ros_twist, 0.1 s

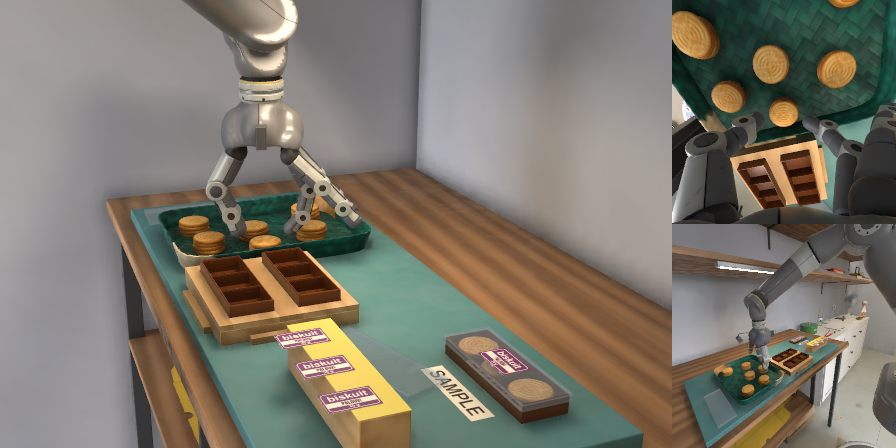R 602 201 71, 0 0 -100, 93 -36 0, 52, tips 0 -39 176, 30 122 159, 0 37 178, -30 125 157. Base. Camera 225 -897 467, 38 86 -33, 91 -40 0

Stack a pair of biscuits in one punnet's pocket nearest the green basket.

twist: {linear: {x: 0.000, y: 0.001, z: -0.063}, angular: {x: 0.00, y: 0.00, z: 0.00}}
gripper: {position: 0.052}
thumb: {thumb_x: 0.000, thumb_y: 0.000, thumb_z: 0.000}
index: {index_x: 0.000, index_y: 0.000, index_z: 0.000}
middle: {middle_x: 0.000, middle_y: 0.000, middle_z: 0.000}
ring: {ring_x: 0.000, ring_y: 0.000, ring_z: 0.000}
cmd_vel: {linear: {x: 0.000, y: 0.000}, angular: {z: 0.00}}
